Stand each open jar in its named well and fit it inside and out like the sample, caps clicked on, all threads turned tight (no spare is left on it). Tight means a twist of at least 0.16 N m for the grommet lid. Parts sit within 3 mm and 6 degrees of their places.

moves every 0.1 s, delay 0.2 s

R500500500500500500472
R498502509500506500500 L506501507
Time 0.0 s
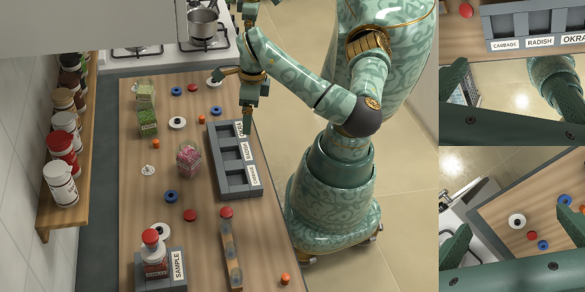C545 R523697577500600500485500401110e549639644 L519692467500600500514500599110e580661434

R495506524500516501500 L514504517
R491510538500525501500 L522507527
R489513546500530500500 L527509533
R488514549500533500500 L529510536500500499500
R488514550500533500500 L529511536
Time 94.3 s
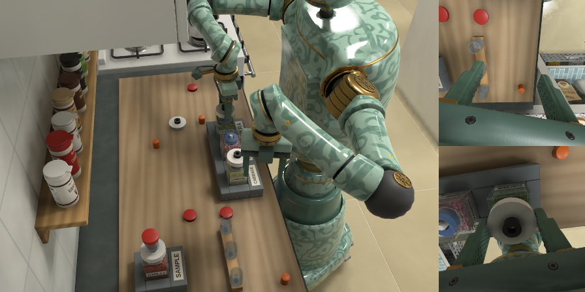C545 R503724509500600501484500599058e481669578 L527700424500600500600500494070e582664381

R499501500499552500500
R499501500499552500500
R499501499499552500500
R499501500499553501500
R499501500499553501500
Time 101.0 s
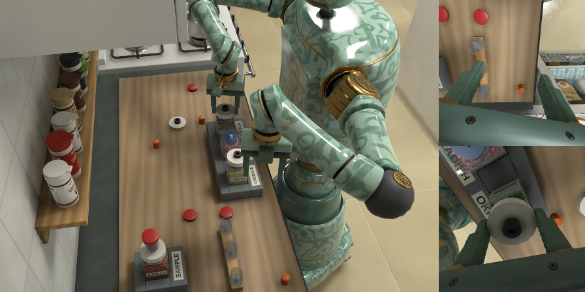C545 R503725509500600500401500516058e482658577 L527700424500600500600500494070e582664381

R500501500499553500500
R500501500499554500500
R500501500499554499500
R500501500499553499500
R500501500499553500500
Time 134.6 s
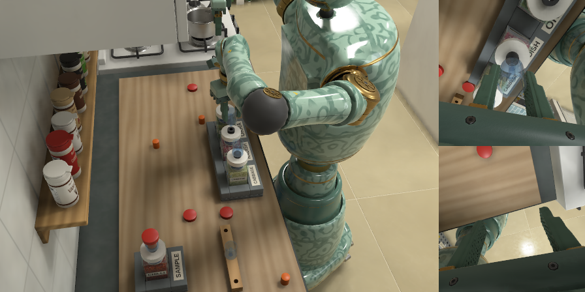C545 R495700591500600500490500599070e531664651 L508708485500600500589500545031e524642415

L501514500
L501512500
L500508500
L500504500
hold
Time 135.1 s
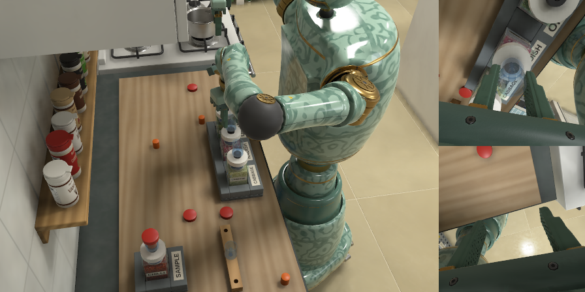C545 R495700591500600500490500599070e531664651 L508715485500600500589500545031e522646415

hold
L500500500500500500521
hold
hold
hold
L501491500
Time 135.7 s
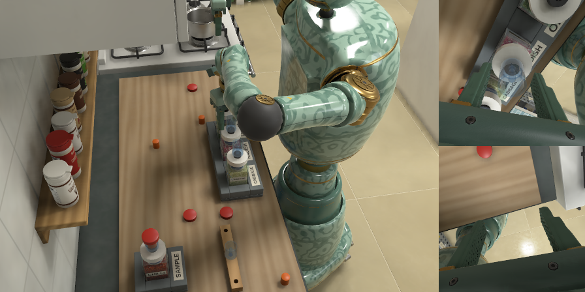C545 R495700591500600500490500599070e531664651 L508715485500600500589500545052e521647415

L501475500
L500469490
L500475471
L500486455
L499495448
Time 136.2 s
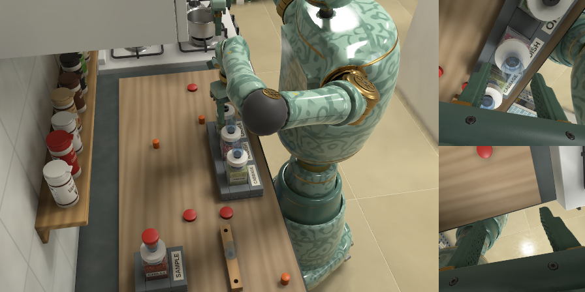C545 R495700591500600500490500599070e531664651 L508707484500600500589500545052e525642414

L499501446
L499504446
L499506446
L500508445
L500510446
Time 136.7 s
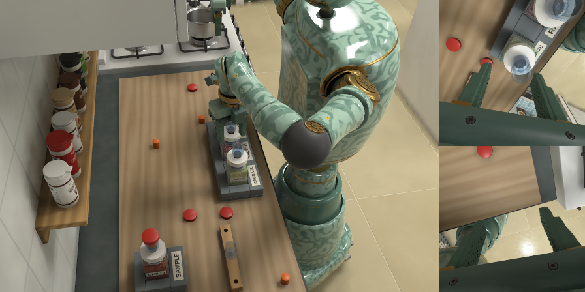C545 R495700591500600500490500599070e532664651 L508704458500600501589500545052e545647394

L499511447
L498513447
L499516447
L499519448
L499523449
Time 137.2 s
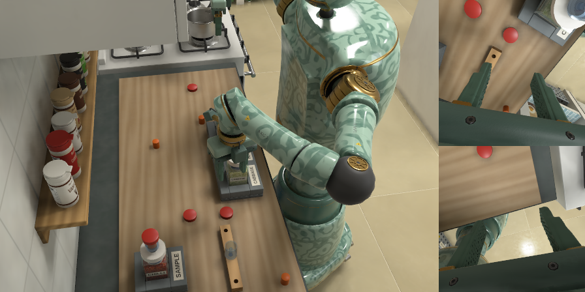C545 R495700591500600500490500599070e532664651 L507709429500600501589500545052e565659384

L499529454
L500535459
L500536468
L500534481
L500526491
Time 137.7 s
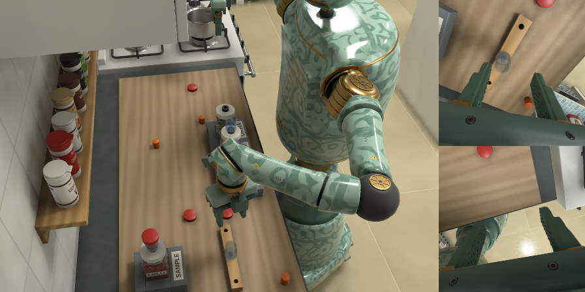C545 R495700591500600500490500599070e532664651 L507723404500600501589500545052e577667381

L500513497
L500503500500500500500
hold
hold
L500507500
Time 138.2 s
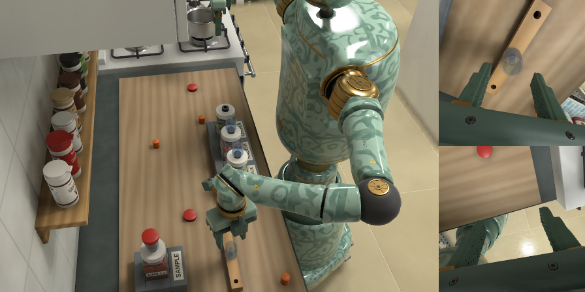C545 R495700591500600500490500599070e531664651 L507734398500600500589500545052e578669381

L500516500
L501521500
L501522500
L501519500
L500514500
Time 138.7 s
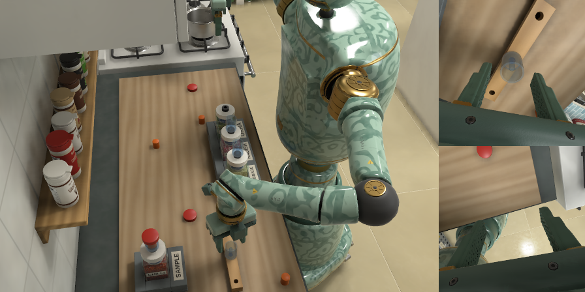C545 R495700591500600500490500599070e531664651 L507739398500600500589500545052e577670381

L500506500
hold
hold
L500500500500500500476
L500500500
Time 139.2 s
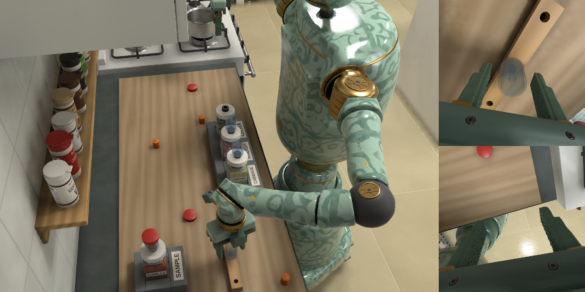C545 R495700591500600500490500599070e531664651 L507746398500600500589500545052e576672381

hold
hold
L501491500
L500475500
L500460504
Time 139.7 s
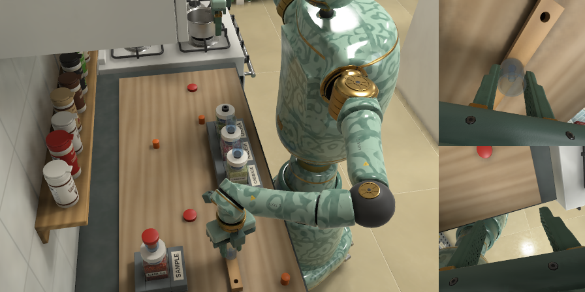C545 R495700591500600500490500599070e531664651 L507746398500600500589500545031e576672381

L500452510
L500451519
L499453528
Re500501500 L499458535e485484502
L499464541500500500500e481482505
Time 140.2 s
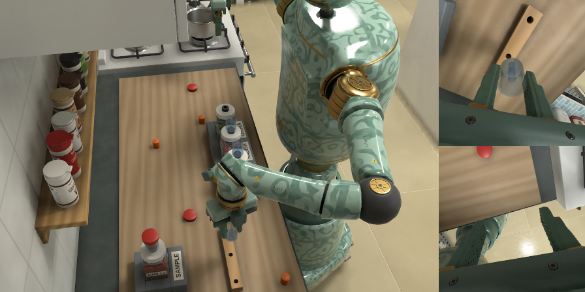C545 R495700591500600500490500599070e531664651 L507726403500600500589500545031e577668381

L500468545e477481506
L500472547e472478509
L500475549e470477511
L499478551
L499481552
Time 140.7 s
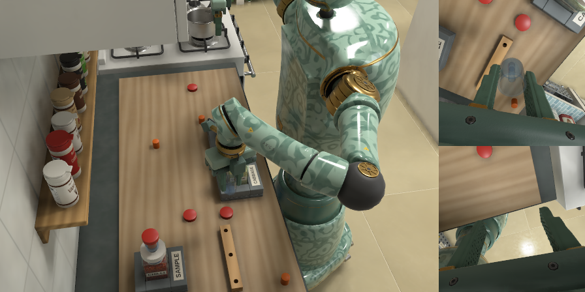C545 R495700591500600500490500599070e531664651 L506707424500600500589501546031e567659383

L500483553
L500486553
L499488554
L499490555
L499492555
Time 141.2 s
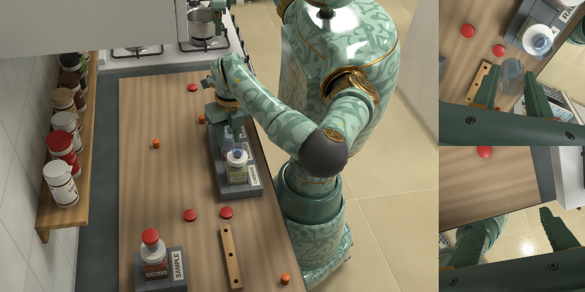C545 R495700591500600500490500599070e531664651 L506697452500600500589500545031e548646393

L499495555
L499498555
L499501555
L499505556500500501500
L499512554
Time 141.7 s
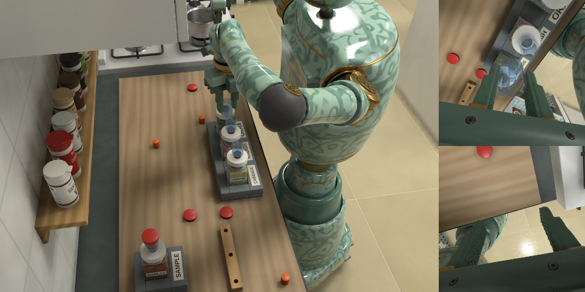C545 R495700591500600500490500599070e531664651 L504694481500600500589500545031e529635413

L499520551
L500527540
L500530524
L500524511
L500512503
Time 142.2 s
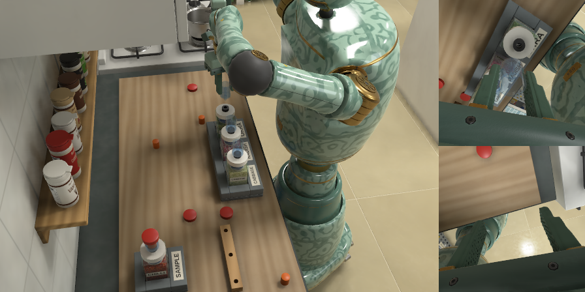C545 R495700591500600500490500599070e531664651 L504702507500600499589501546031e516634437

hold
L500500500501500500500
hold
L500502501
L501507501
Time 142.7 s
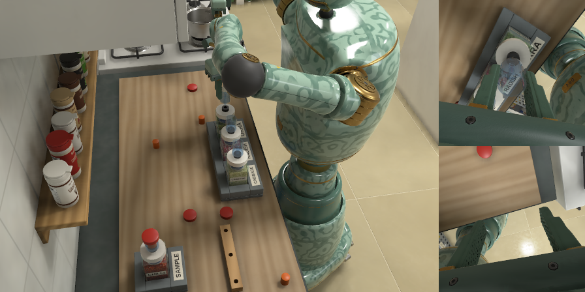C545 R495700591500600500490500599070e531664651 L504708510500600500589500545031e513638439

L502511501
L501514501
L500513500
L500510500
L501506500
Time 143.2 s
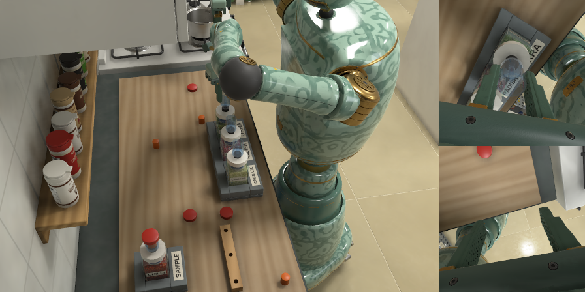C545 R495700591500600500490500599070e531664651 L504711510500600500589500545031e512641440

hold
hold
hold
L500500500500500500513
hold
hold
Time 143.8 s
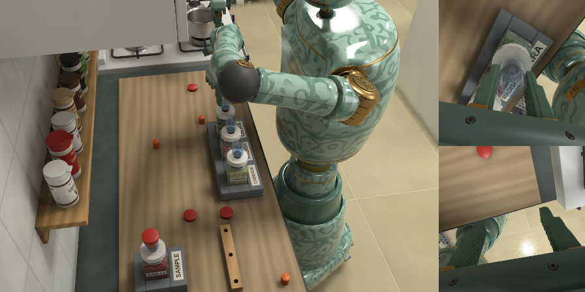C545 R495700591500600500490500599070e531664651 L504715510500600500589500545031e511643440

hold
L501491500
L501475500
L492468499
L477473496
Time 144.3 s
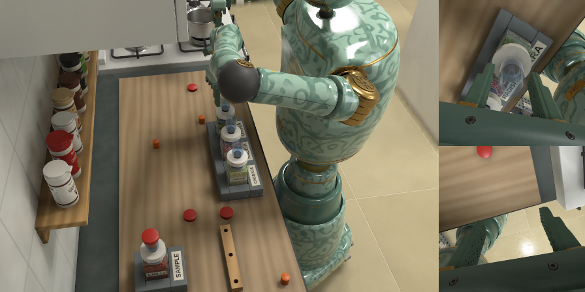C545 R495700591500600500490500599070e531664651 L504714510500600500589500545044e511642440

L462487494
L453504493
L452517493
L452524493
L454527494
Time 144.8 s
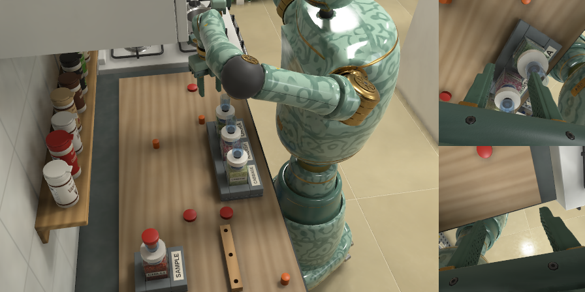C545 R495700591500600500490500599070e531664651 L489705508500600500589500546044e512640439

L455529494
L456532494
L458534494
L460537494
L464539495500500501500
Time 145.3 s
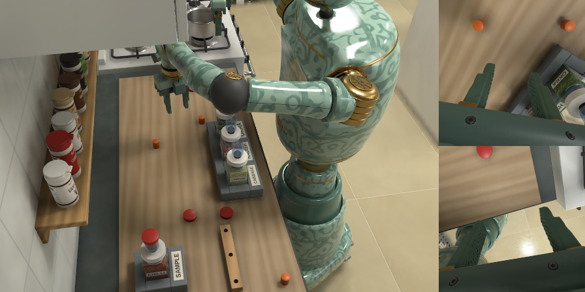C545 R495700591500600500490500599070e531664651 L465719504501600500589499545044e506655444

L471539497
L482535498
L491526499
L497512500
hold
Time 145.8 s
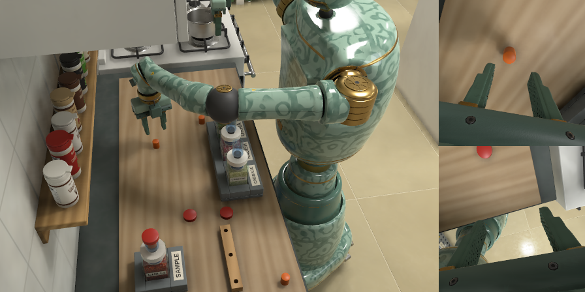C545 R495700591500600500490500599070e531664651 L448738501501600500589499546044e503672455

hold
L501509501500500500497
L501518501
L501520501
L501515500
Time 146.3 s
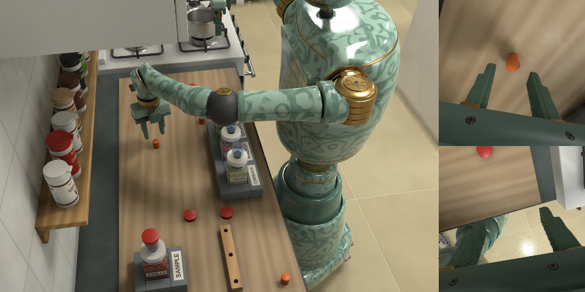C545 R495700591500600500490500599070e531664651 L447743501500600500589500546041e503675456

L501509500
hold
hold
hold
L500499499500500500476
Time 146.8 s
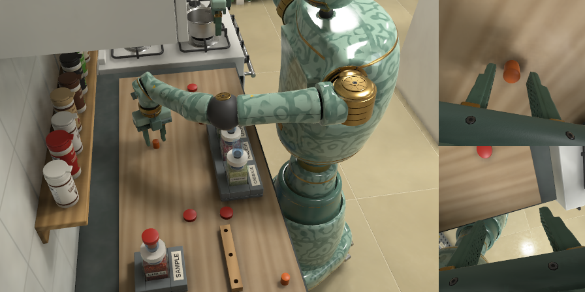C545 R495700591500600500490500599070e531664651 L447750501500600500589500546041e504679458

hold
hold
hold
L503492501
L507477501
L515465502
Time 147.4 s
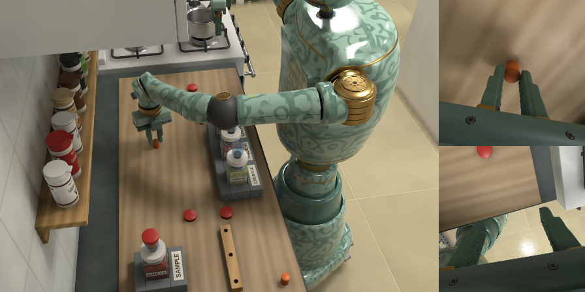C545 R495700591500600500490500599070e531664651 L447750501500600500589500546021e504679458

L524459503e500468479
L531458504e502464479
L535459504
L537462504
L538463504
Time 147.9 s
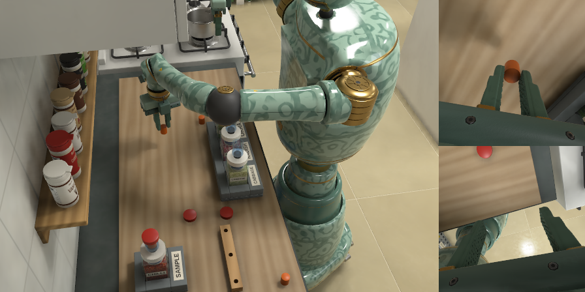C545 R495700591500600500490500599070e531664651 L457732503499600500589501545021e504666448

L540464505
L541464506
L542465506
L542467505
L543470505
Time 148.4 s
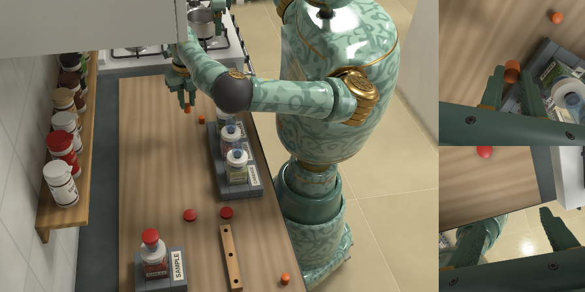C545 R495700591500600500490500599070e531664651 L477713506499600500589500545021e509649440

L545473506
L541484506500500500500
L531499504
L518507502
L507506501
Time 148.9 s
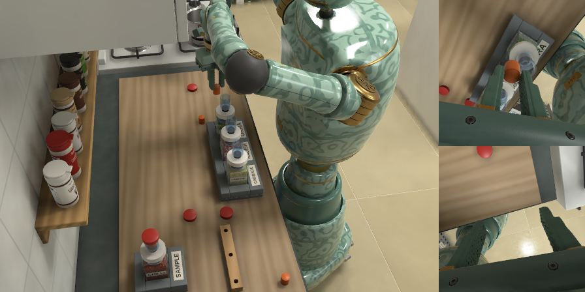C545 R495700591500600500490500599070e531664651 L499699509499600500589501545021e515634439

hold
hold
hold
L501504500
L501509500
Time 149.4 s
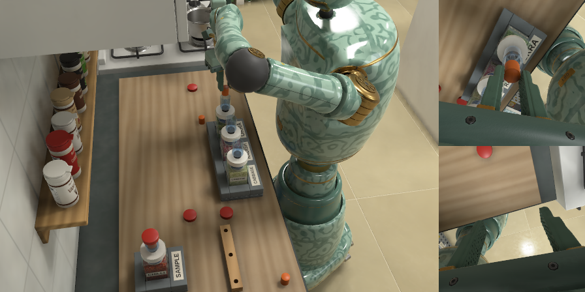C545 R495700591500600500490500599070e531664651 L504701510500600500589500545021e515634439

L501514500
L501516500
L501514500
L500509500
L500504500
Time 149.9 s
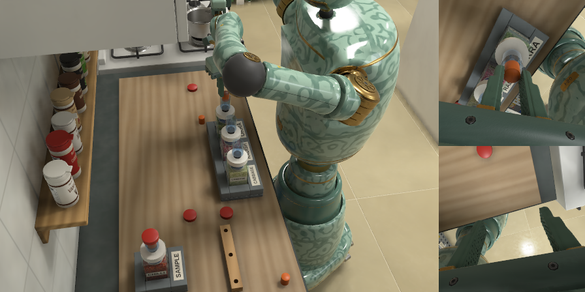C545 R495700591500600500490500599070e531664651 L504707510500600500589500545021e513637439

hold
hold
hold
R500500500500500500486 L501499500500500500511
hold
hold
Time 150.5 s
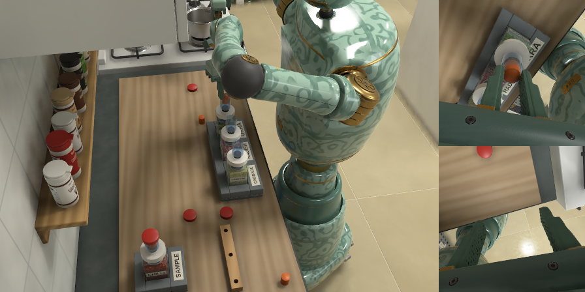C545 R495700591500600500490500599068e531664651 L504709510500600500589500545021e513639439

R501499500
R497507498500499500500e499497499 L500495495
R489520493500498500500e493498497 L500486487
R482533489500496500500e485501493 L500482473
R477541486500495501500e479504492 L501488459
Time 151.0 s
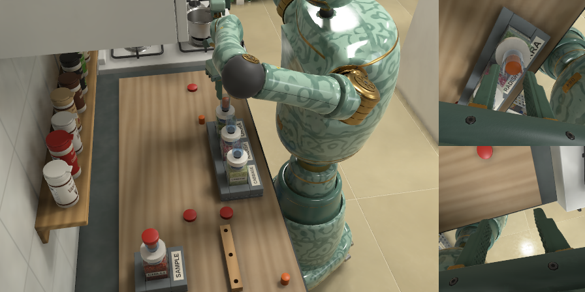C545 R494702591500600500489500599056e531664651 L504707509500600500589500545032e513638438

R474545485500495501500e476504490 L502492450
R474546484500495501500 L504495447
R475545485500494501500 L506496447
R475546485499494500500 L509497447499500499500
R477542486499495500500 L511498447
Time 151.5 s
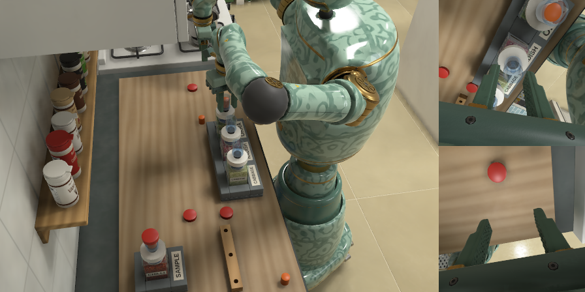C545 R481725583500600501480499598056e520666646 L505702486499600501589500545032e524638418

R481534489500496501500 L511498448
R487523493 L513498448
R495510496499499501500 L515498450
L517498450
L519499450
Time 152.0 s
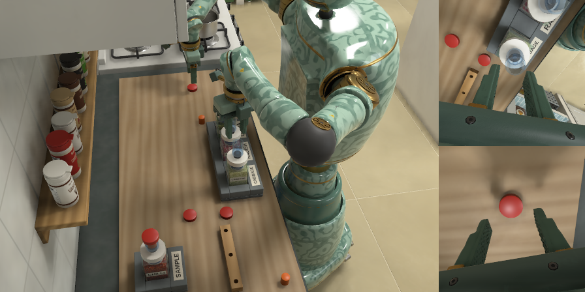C545 R472743577500600501474499596056e508671638 L511701458500600501589500545032e545644396

L520499451
L521499451
L520500457
L518500465
L512499477
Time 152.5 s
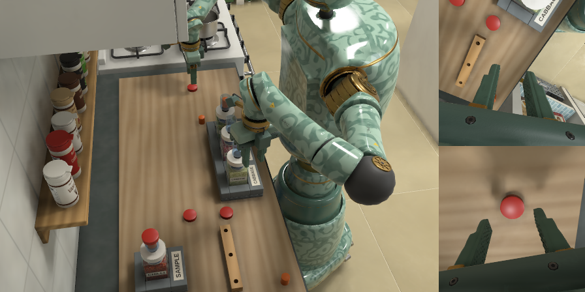C545 R472743577500600500473500596056e508671638 L522700432499600500589500546032e572656383

L505499489
L501500497
L500500500500500500500
hold
hold
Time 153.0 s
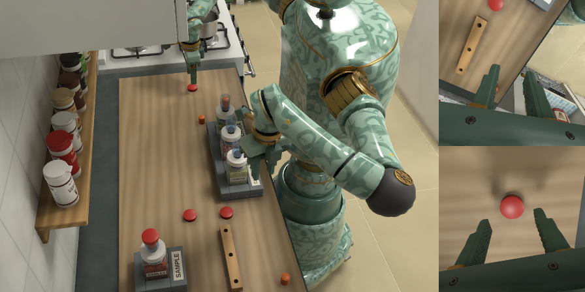C545 R472743577500600500473500596056e508671638 L526700424500600500589500546032e583663381

R500507500
R500515500
R500521500
R500522500
R500519500
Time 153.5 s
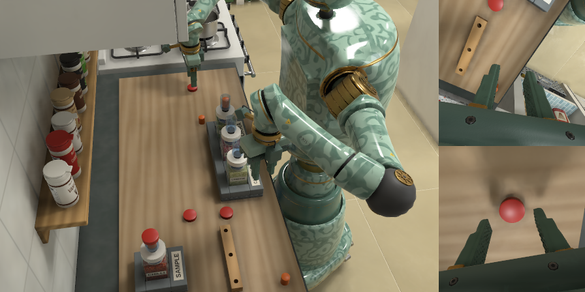C545 R472748577500600500473500596056e508673637 L526700424500600500589500546032e583663381

R501513500
R500507500
R500502501
hold
hold
